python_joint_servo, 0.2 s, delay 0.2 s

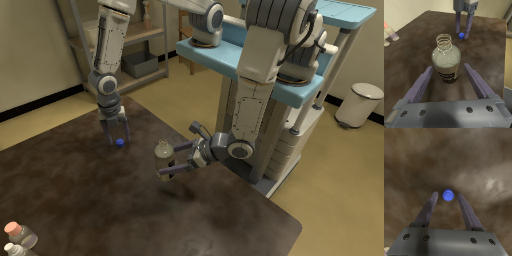R joints -1 57 98 0 25 -60, 731 -180 27, 0 0 -100, -87 49 0, 52. L joints 8 58 125 114 56 -4, 689 54 80, 39 -71 -58, -88 -48 0, 80. Torso joints 723. Camera 952 392 604, -54 -50 -67, -70 71 3
right.servo_j([-0.011, 1.002, 1.709, 0.004, 0.428, -1.048])
right.gripper.move(0.052)
left.servo_j([0.132, 1.017, 2.184, 1.981, 0.970, -0.066])
left.gripper.move(0.080)
torso.move(0.723)

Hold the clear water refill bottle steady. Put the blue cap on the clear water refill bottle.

right.servo_j([-0.011, 1.032, 1.697, 0.004, 0.408, -1.049])
left.servo_j([0.082, 1.058, 2.141, 2.033, 0.973, -0.063])
